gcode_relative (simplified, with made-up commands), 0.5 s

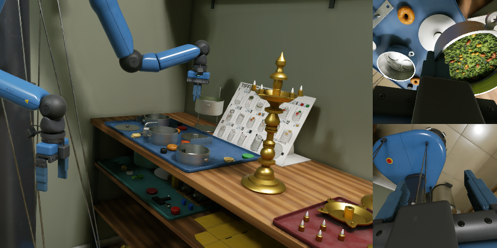R 190 -216 851, 0 0 -100, 0 -100 0, 94. L 459 492 1026, -1 -1 -100, 100 6 -1, 4. Base. Camera 785 -1124 1308, -21 95 -24, 97 24 8

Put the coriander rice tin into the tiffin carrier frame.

T2 G91 G1 X-35.3 Y51.6 Z25.7 A1.0 B-1.7 C20.1 S0.5
